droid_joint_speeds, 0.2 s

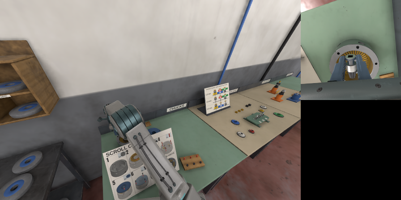R joints -44 48 -13 75 11 59 111, 559 370 146, 0 0 -100, 99 15 0, 21. Torso joints 600. Base. Camera 13 144 773, 85 -6 -53, -7 -100 0

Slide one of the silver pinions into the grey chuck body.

[-0.43, 0.00, -0.23, -0.06, 0.17, 0.10, 1.20, 1.00, 0.000, 0.000, 0.000, 0.00]
